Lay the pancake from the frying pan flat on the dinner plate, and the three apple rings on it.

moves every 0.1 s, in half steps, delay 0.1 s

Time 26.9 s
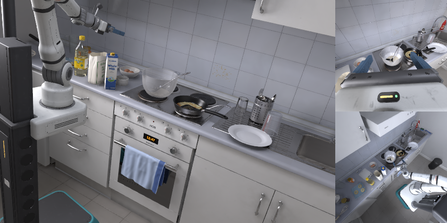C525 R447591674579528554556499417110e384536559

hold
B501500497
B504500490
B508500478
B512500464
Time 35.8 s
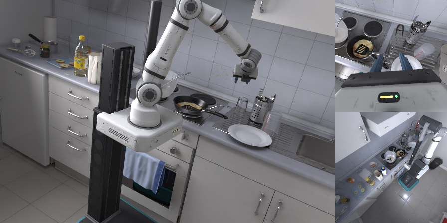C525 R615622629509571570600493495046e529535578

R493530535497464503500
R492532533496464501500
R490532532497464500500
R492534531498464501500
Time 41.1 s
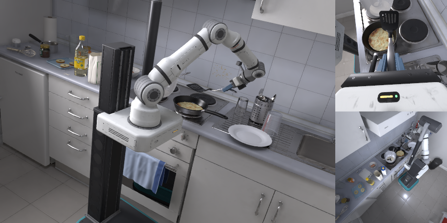C525 R608650670449574545567501574021e565564608

R507528610507518505500
R493530609508514506500
R478532606508510506500
R465534601507506505500
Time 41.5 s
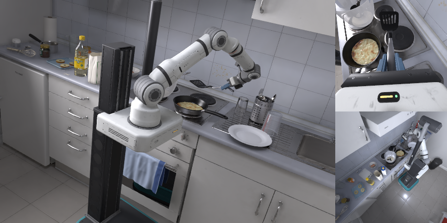C525 R609655690452570553575500567021e567571616

R452534594507502505500
R441534588507498505500
R430536581507494505500
R425534575507492505500
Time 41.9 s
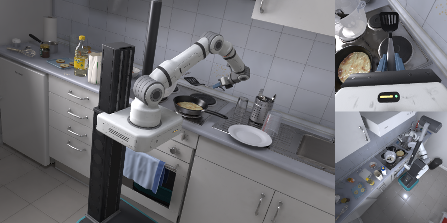C525 R598663713450565557575500566021e564579630

R419536569507488505500
R417536563507486505500
R414538560505484506500
R416540553505484506500
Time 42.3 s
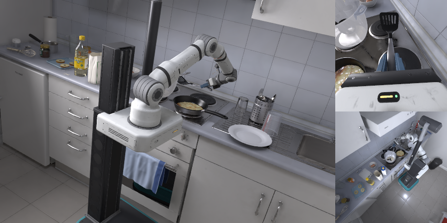C525 R582670726443561555570500572021e561584638

R431542543504486505500
R448546529503490503500
R472544516503494503500
R490540506
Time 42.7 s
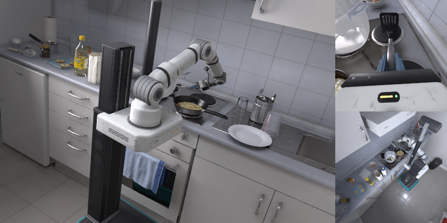C525 R566681736435558550561500579021e557594648

R500538500
R500534497500500500525
R499522498
R500508500
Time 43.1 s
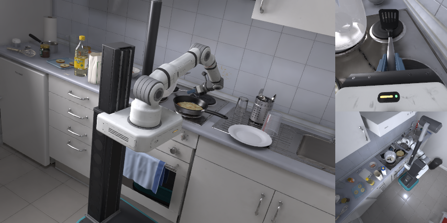C525 R566688737435557550561500579022e558599649

hold
hold
hold
hold
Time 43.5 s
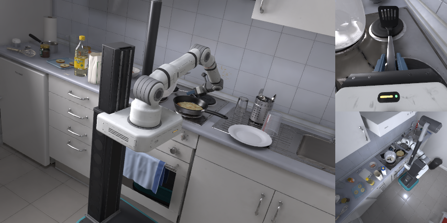C525 R566689737435557550561501579036e558599649

hold
hold
hold
R512474490
R524446479
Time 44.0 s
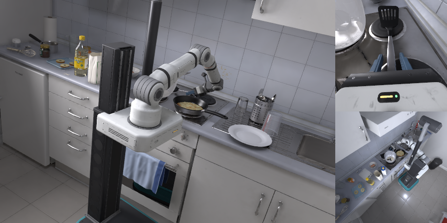C525 R566689737435557550561500579046e558599649

R527434461500502497500
R523436446
R521452426497504497500
R521470408495506497500
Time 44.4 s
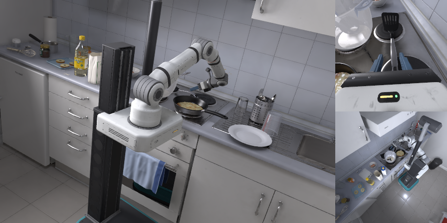C525 R572675727437558551562499578046e559584640

R522480400496506495500
R521486398496506495503
R521490398493506495500
R521492398493506495500
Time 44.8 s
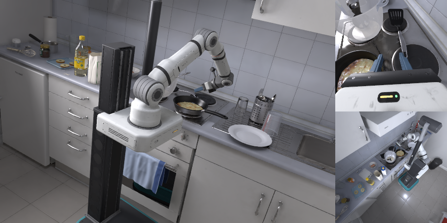C525 R576671705441562552566500575049e560571627

R521492398495506494500
R522492397495506494500
R522494397493504495500
R522494400495504497500
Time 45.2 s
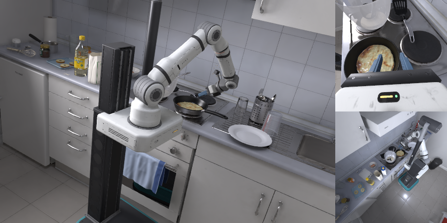C525 R581669686446566553570499572049e560564618

R522496400495506497500
R521498398493506495500
R520502404495506494500
R518508413496504495500
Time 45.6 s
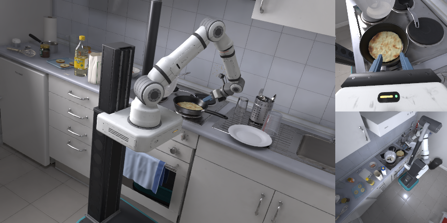C525 R585668664451569553573500568049e560558606

R514516436496504498500
R509520458
R504514480
hold
